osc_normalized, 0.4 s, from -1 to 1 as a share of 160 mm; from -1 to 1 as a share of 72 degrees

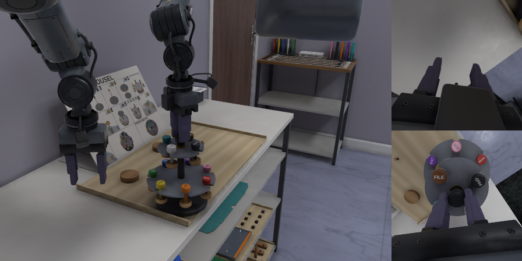R 291 -14 1038, 0 -1 -100, -79 61 0, 29. L 427 208 1001, 0 0 -100, -91 -41 0, 53. Base. Camera -47 820 1420, 31 -87 -38, -94 -34 0

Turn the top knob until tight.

[0.000, -0.004, 0.000, -0.002, -0.001, 0.006, 0.06, 0.000, 0.000, 0.000, 0.000, 0.000, 0.000, -0.13, 0.000, 0.000, 0.000]
